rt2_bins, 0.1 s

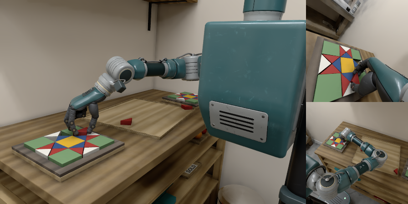R 499 131 49, 10 3 -99, 47 88 8, 25, tips 15 25 125, 25 64 125, 7 67 126, -10 41 61, -21 40 55. Base. Camera -108 494 330, 64 -73 -26, -74 -67 5

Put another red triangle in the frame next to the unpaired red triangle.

0 128 128 128 128 128 128 226 128 128 128 128 128 128 128 128 128 128 128 128 128 128 128 128 128 128
